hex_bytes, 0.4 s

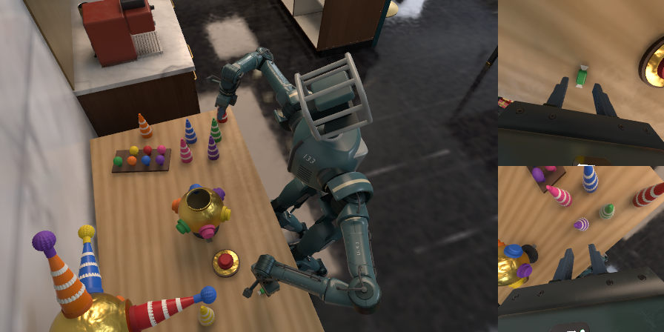R -128 1063 1040, -24 97 -7, 29 14 95, 29. L 44 1281 385, 1 100 1, -53 0 85, 46. Base. Camera 1334, -1 81 59, 100 1 0

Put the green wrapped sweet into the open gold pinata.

800800800800800800BBF8107FE9B8800800800949800800800
